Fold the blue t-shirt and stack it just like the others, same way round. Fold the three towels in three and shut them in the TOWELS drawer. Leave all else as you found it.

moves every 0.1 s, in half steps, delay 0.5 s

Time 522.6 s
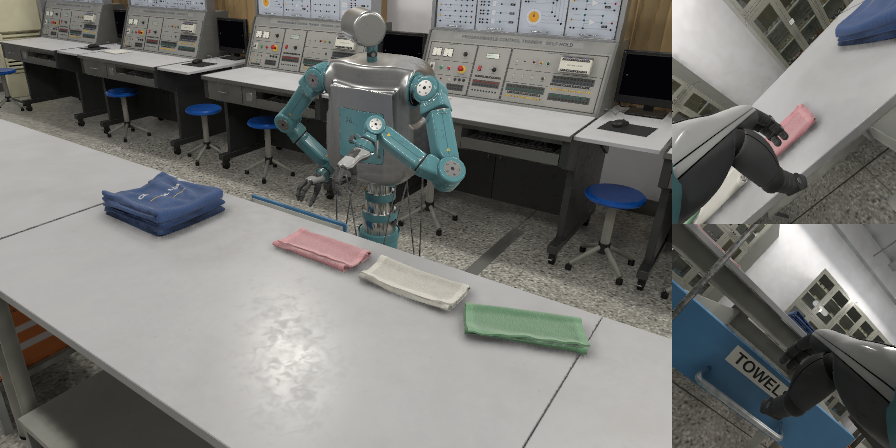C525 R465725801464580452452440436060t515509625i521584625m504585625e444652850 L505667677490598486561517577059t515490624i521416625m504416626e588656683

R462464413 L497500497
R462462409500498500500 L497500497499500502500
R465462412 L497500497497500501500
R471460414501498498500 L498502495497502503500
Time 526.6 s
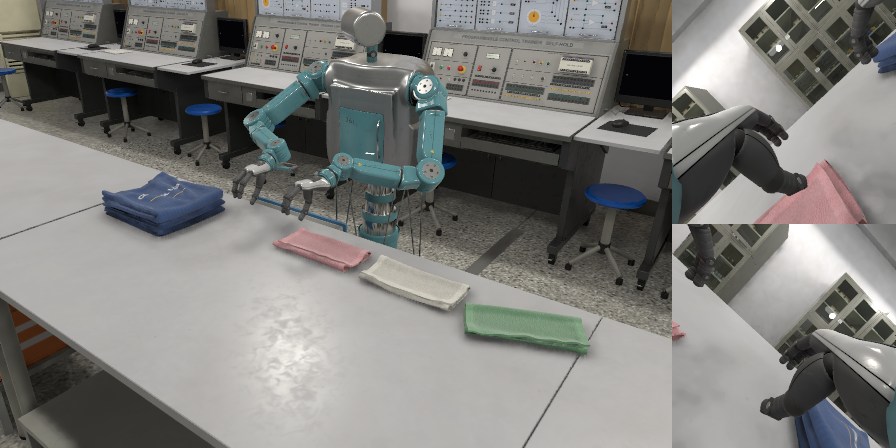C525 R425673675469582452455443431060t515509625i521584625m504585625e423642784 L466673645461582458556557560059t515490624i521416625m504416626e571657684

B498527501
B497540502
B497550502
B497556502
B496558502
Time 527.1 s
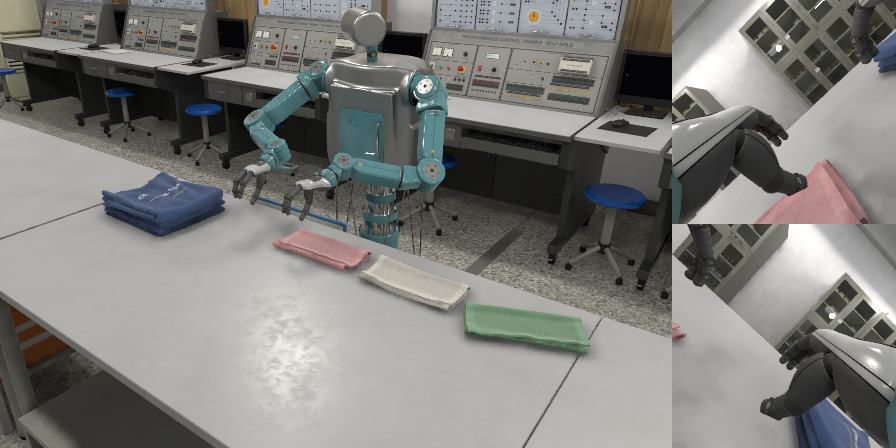C525 R426673674469582452455443431060t515509625i521584625m504585625e425642783 L468673643461582458556557560059t515490624i521416625m504416626e573657682

B496557501
B497551501
B497542501
B498530501
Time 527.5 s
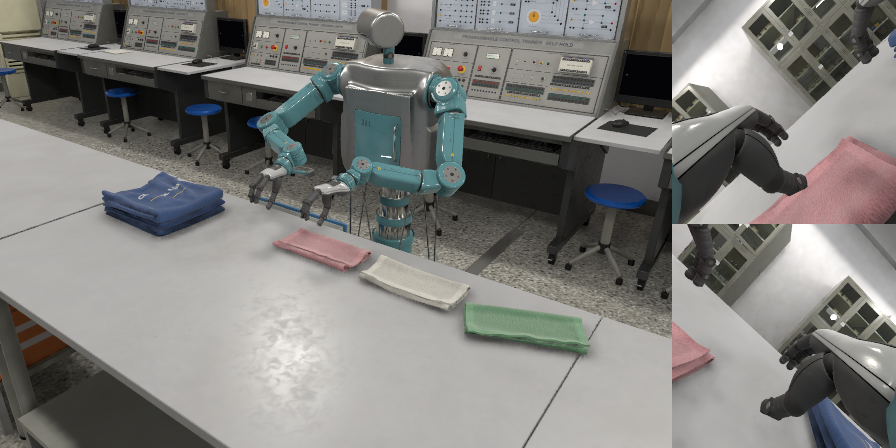C525 R445673662469582452456443431060t515509625i521584625m504585625e443642770 L486673631462582458555557561059t515490624i521416625m504416626e591657671

B499516501
hold
hold
hold
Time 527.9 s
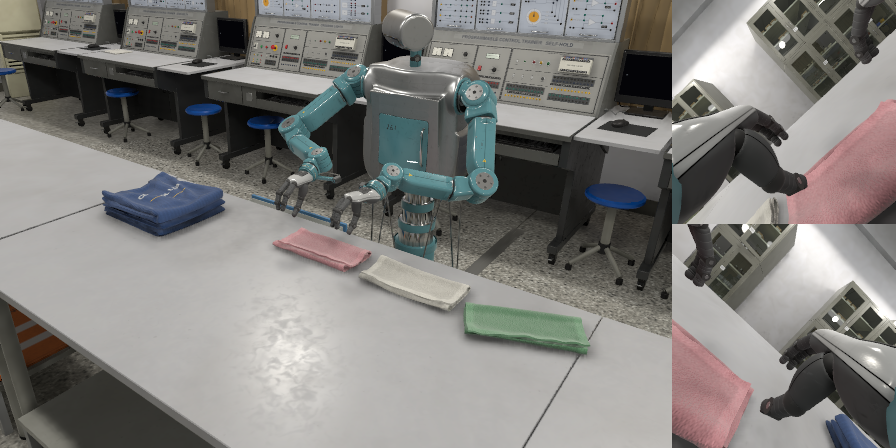C525 R467673647469582452456443431060t515509625i521584625m504585625e462642757 L508673617461582458555557561059t515490624i521416625m504416626e611657658

hold
hold
hold
R500500500
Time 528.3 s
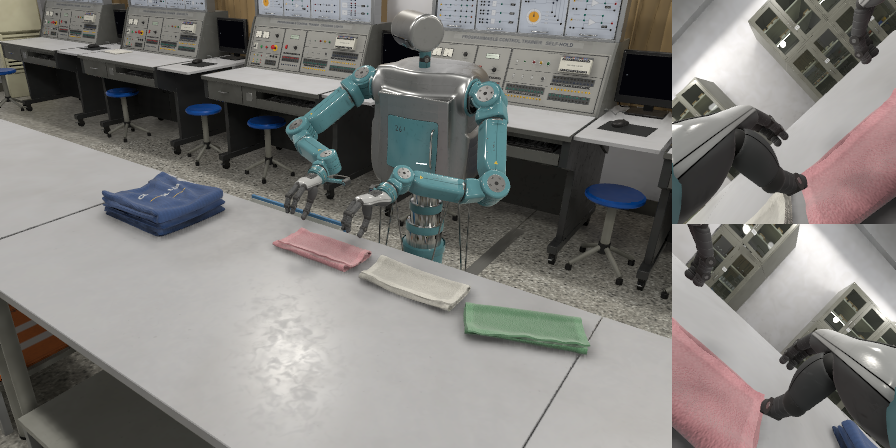C525 R468673646469582451456443431060t515509625i521584625m504585625e466642754 L510673616462582458555557561059t515490624i521416625m504416626e615657656

hold
hold
hold
R497508497 L497508497
R493516491 L493516491
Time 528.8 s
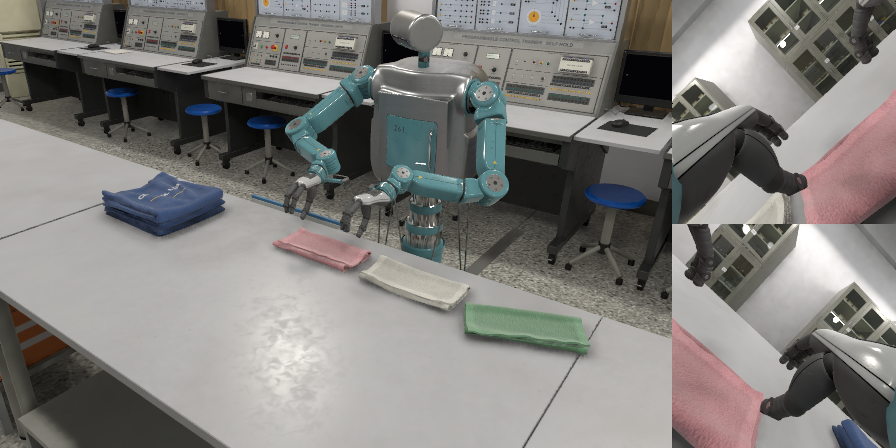C525 R468673646469582451456443431060t515509625i521584625m504585625e465642755 L510673616462582458555557561059t515490624i521416625m504416626e615657656

R488526485 L486526485
R486532480 L481532481
R484536478500498500500 L481536481
R484534480 L482534479
R487528483 L484528484
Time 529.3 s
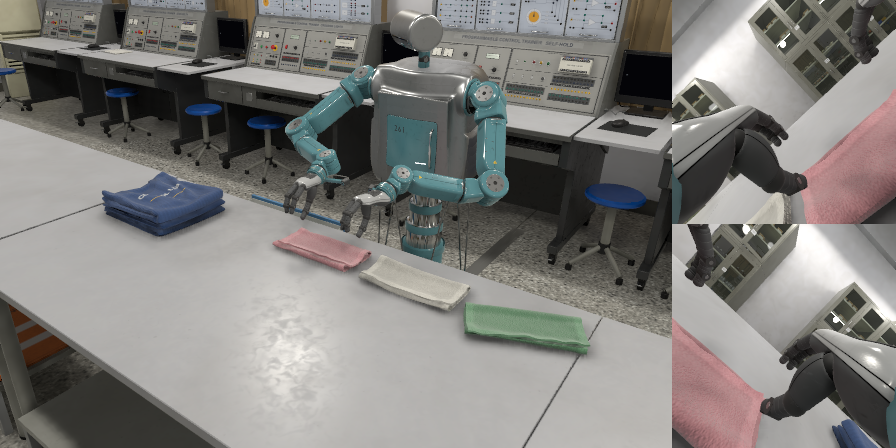C525 R468674646469582451456443431060t515509625i521584625m504585625e466643754 L509674615462582458555557561059t515490624i521416625m504416626e614658656

R491520489 L489520488
R496510494 L496512494
hold
hold
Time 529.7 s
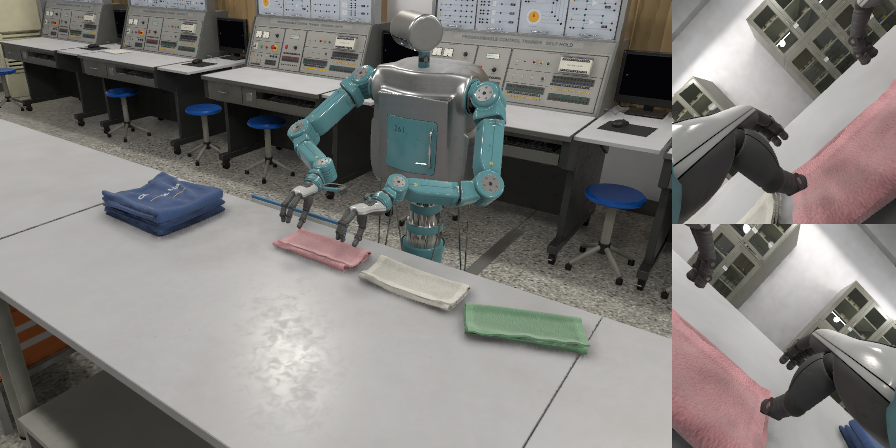C525 R465681641470582451457443430060t515509625i521584625m504585625e469645751 L506681611462582458555557561059t515490624i521416625m504416626e610658658

hold
hold
hold
R498498499
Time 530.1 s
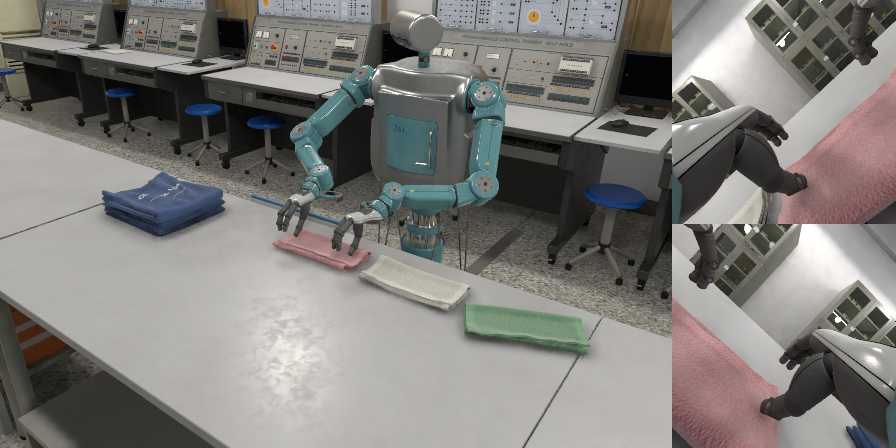C525 R463684639470582451457443430060t515509625i521584625m504585625e470646750 L504684609462582458555557561059t515490624i521416625m504416626e608658659

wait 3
R500502500 L500500500500498500500
L500502500
R501504498 L499504502
R501504498 L500506500
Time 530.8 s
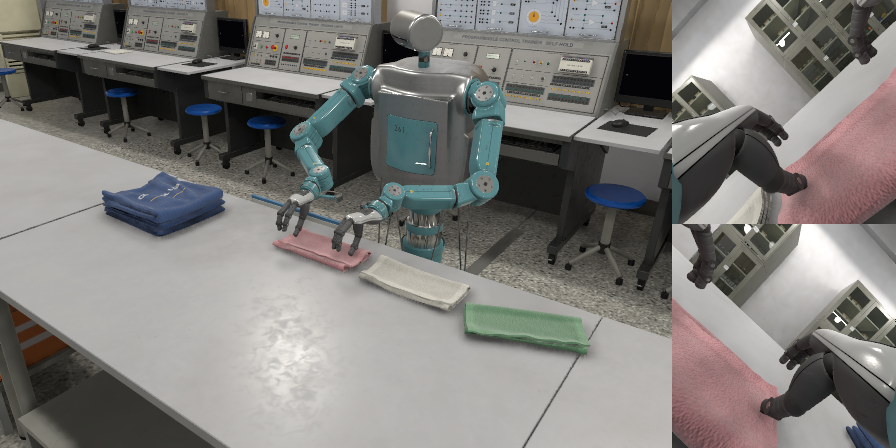C525 R463684639470582451457443430060t515509625i521584625m504585625e470646750 L504684609462582457555557561059t515490624i521416625m504416626e608658659

R500504500 L500506500
R500504500 L500504500
L500504500
hold
hold
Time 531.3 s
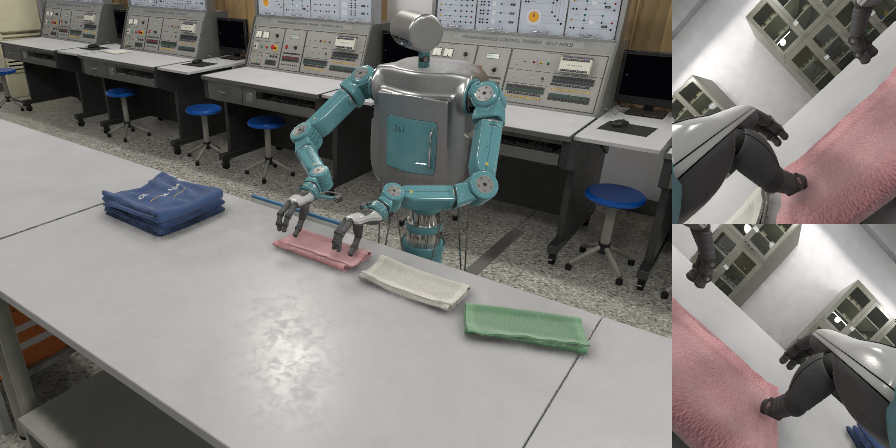C525 R463685639470582451457443430060t515509625i521584625m504585625e471646750 L504685609462582457554557561059t515490624i521416625m504416626e607659659

hold
R500502500t501501500
L500502500t501501500
R500502500 L500504500
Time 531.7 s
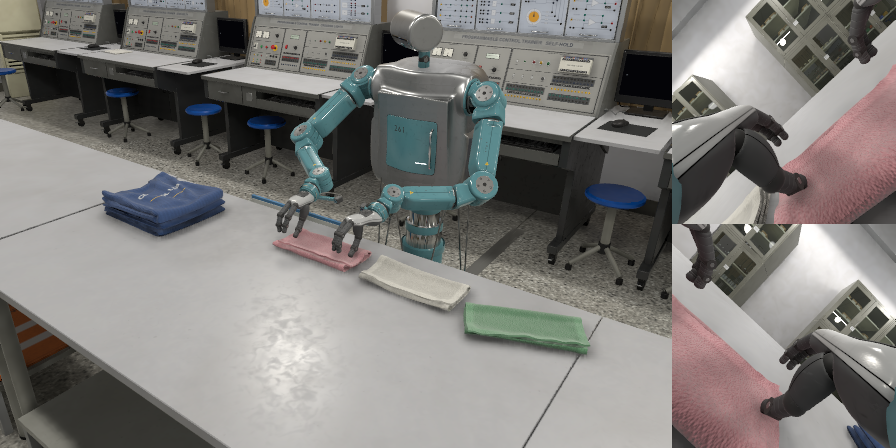C525 R463685639470582451457443430060t515509625i521584625m504585625e471646750 L504686609462582457554557561059t515490624i521416625m504416626e607659660

R500502500
L500504500
R500502500 L500506500
R500504500
L498504499t500502500
R502502501t500499499 L499504502
R503502503 L501504503t500503500
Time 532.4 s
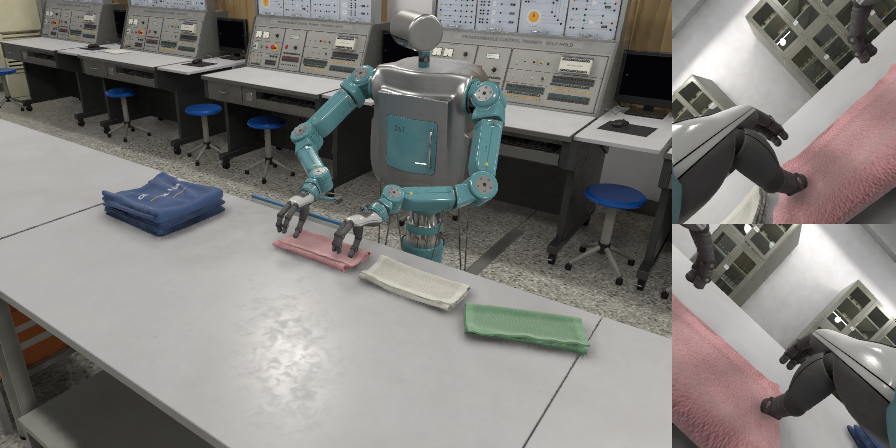C525 R463686639470582451457443430059t515510625i521584625m504585625e471646750 L504686609462582457554557561059t515490624i521416625m504416626e607659660

R504502506 L504504506
R506502508 L507504509t501504500
R508502513t500498501 L511504512t501505500
R511504517 L513504517
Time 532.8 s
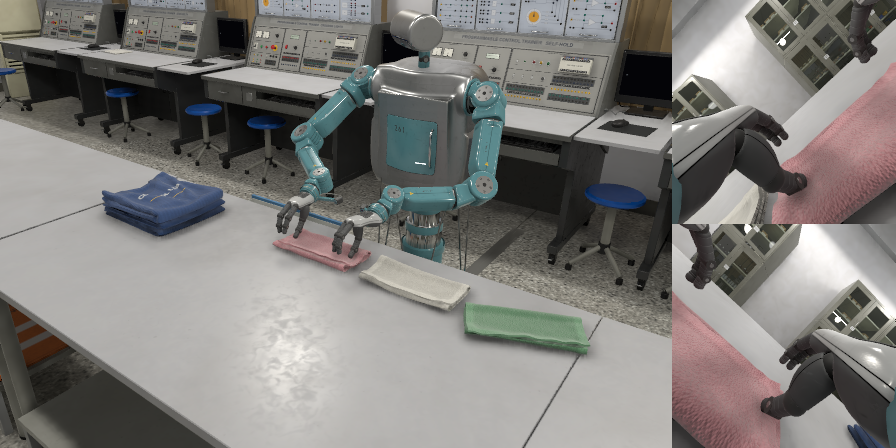C525 R463686639470582451457443430059t515510624i521584625m504585625e471646750 L504687609462582457554557562058t515490624i521416625m504416626e607659660

R514504520t500497501 L516506520
R516504522 L517504523t501506500
R517504525 L519504524
R519504525 L521506526t501507500
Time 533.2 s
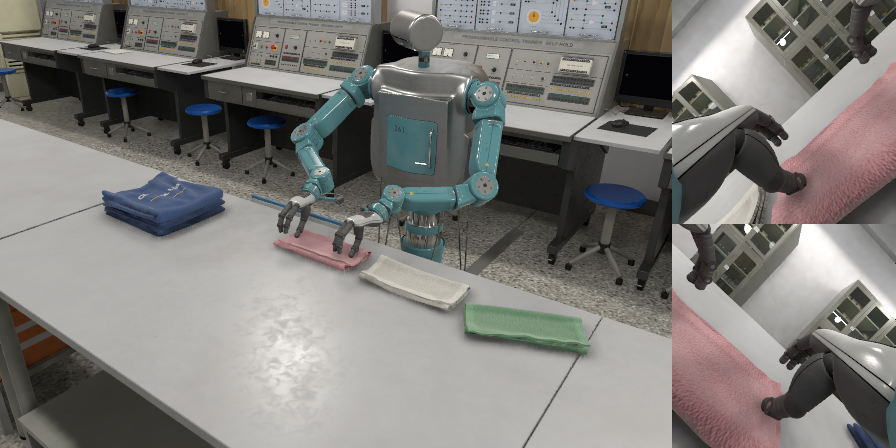C525 R464686641470582451457443430059t515510624i521584625m504585625e471647751 L505687611462582457554557561058t515489624i521416625m504416626e609660661

R521504526t500496500 L521506526
R521504526t500495500 L521504526t500508500
R519504525 L521506526
R521504526 L521506526
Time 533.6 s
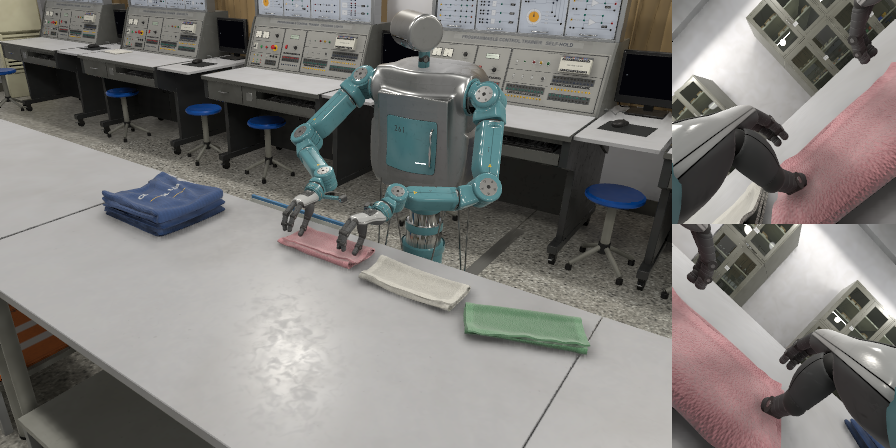C525 R468687646470582451457443430058t515511625i521584625m504585625e470649755 L509687616462582457554557561058t516489624i521416625m504416626e613662662

R518504527t500494499 L522506527t499508500
R518506527 L521506524
R517506525 L519506524t499508500
R518504521t500494500 L517506523
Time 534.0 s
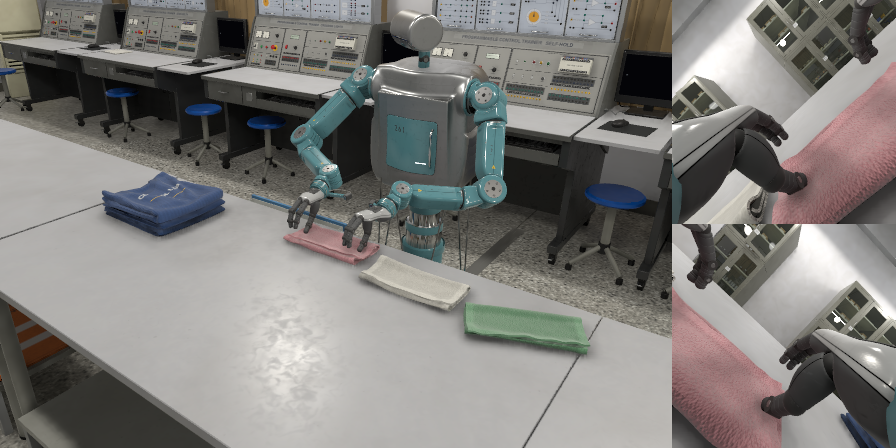C525 R472687651470582451457443430058t515511625i521584625m504585625e470650759 L513687621462582457554557561058t516489624i521416625m504416626e617664665

R514504520 L516506520t500508500
R513504517 L515506518
R510506514t500494500 L513506513t500508500
R509506511 L509506510
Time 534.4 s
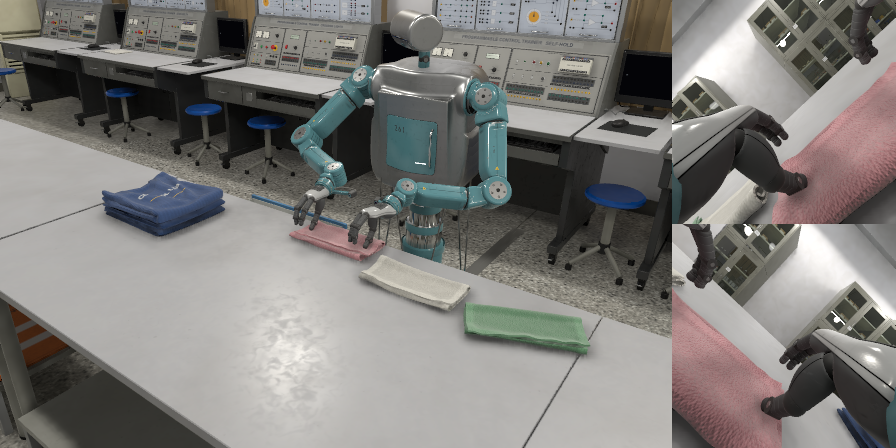C525 R476687657470582451457443430059t515510624i521584625m504585625e470652764 L517687626462582457554557561059t515490624i521416625m504416626e622666667

R506504508 L508506507
R504504506 L506506506
R503506503t500494501
hold
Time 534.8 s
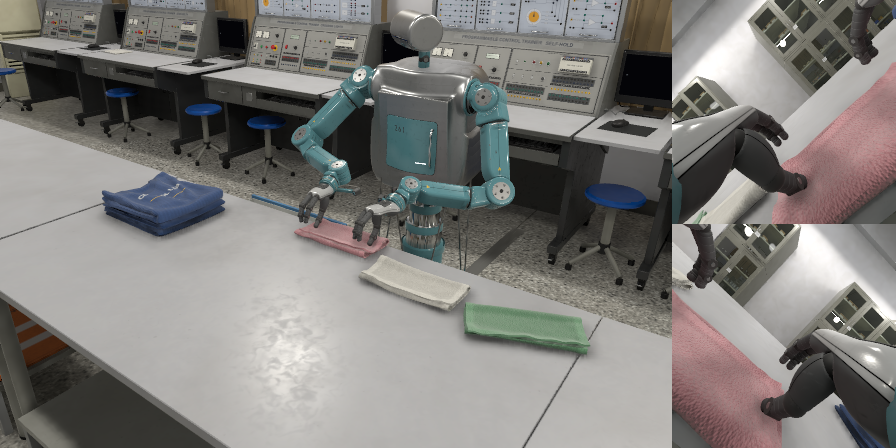C525 R478687660470582451457443430060t515509624i521584625m504585625e470653766 L519687630462582457554557561059t515491625i521416625m504416626e625667669

hold
Lt501507499
hold
R499506502t501493499 L502506501
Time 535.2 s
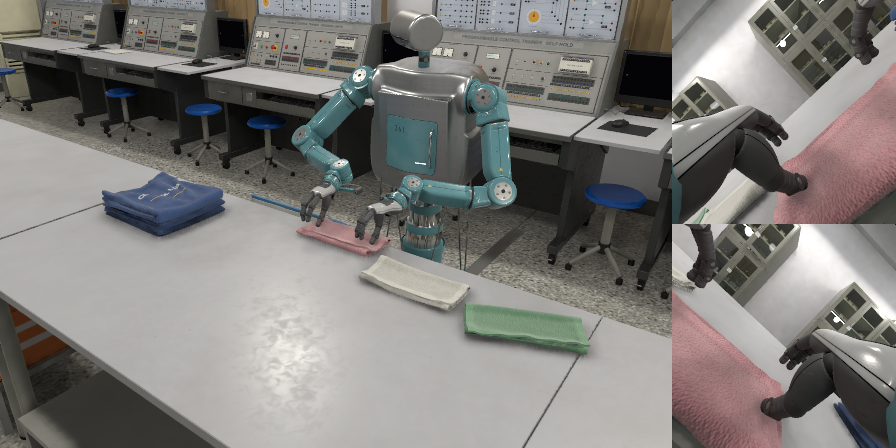C525 R480687661470582451457443430060t515509624i521584625m504585625e470653767 L520687631462582457554557561060t515491625i521416625m504416626e626667669

R503504503 L503506503
R504504506 L504506506
R506506508 L506504508
R506506508 L507504509
R506506508 L507506509
R506504508 L506506506
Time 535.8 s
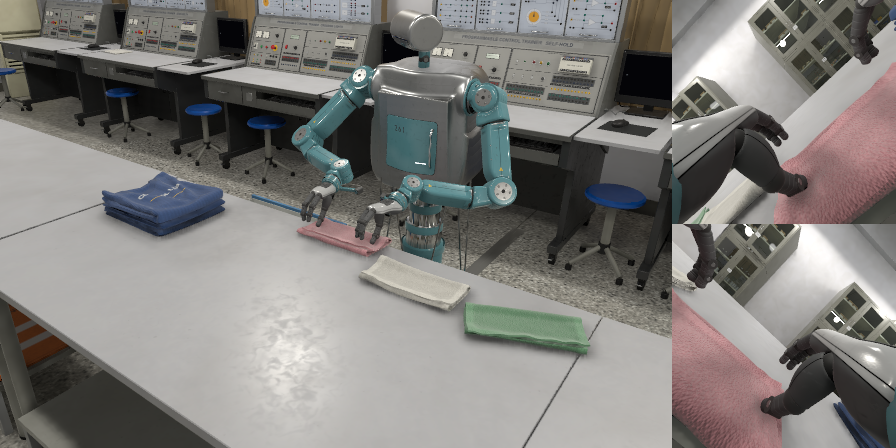C525 R480687662470582451457443430059t515510625i521584625m504585625e470653767 L521687631462582457554557561060t515491624i521416625m504416626e626667670

R506506508 L505506504
L503506503
Rt500495500 Lt500506500
hold
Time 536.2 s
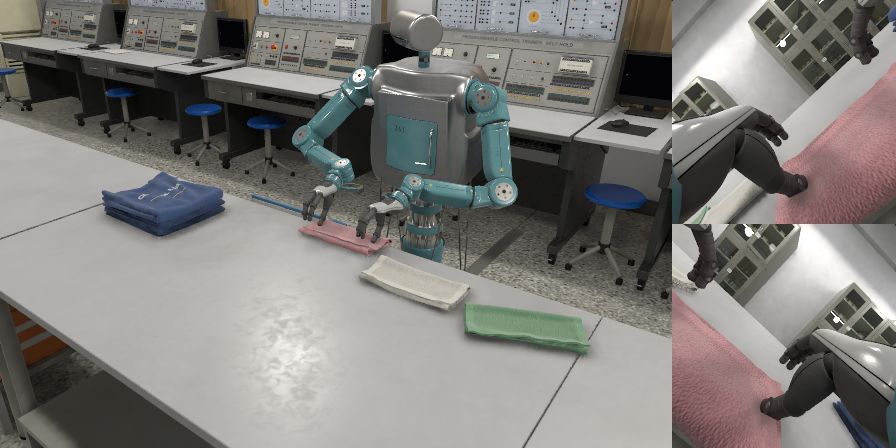C525 R481686663470582451457443430060t516509624i521584625m504585625e470654768 L522687633462582457554557561060t515492624i521416625m504416626e627668671

Rt499495500
hold
R501500498 L501500498
R501494496 L503494497
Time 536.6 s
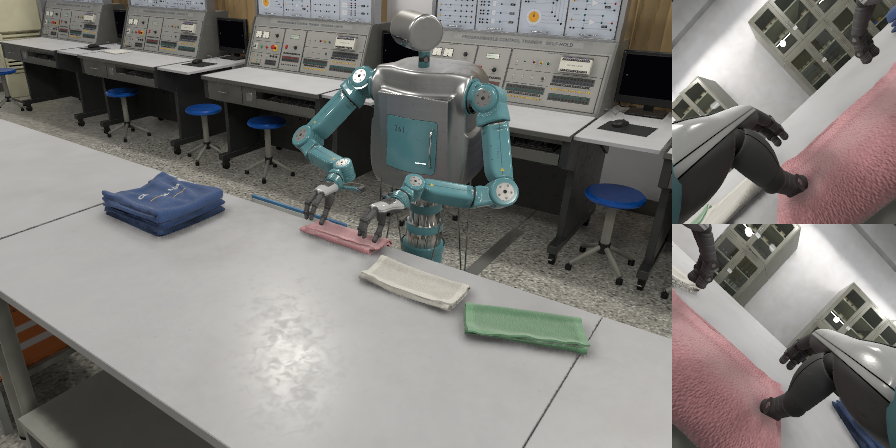C525 R482687664470582451457443430060t516509624i521584625m504585625e471654769 L522687634462582457554557561060t515491624i521416625m504416626e628668671

R503486497 L503486497
R503482497 L504480495498502499500t500504500
R504480499497500501500 L505480498497502501500t500501500
R508480503495500502500t500502500 L507480504497500503500t500497500
R514482515494500504500t501504500 L514484515494500504500t500495500
R521484531492500506500t501505500 L522484529491500507500
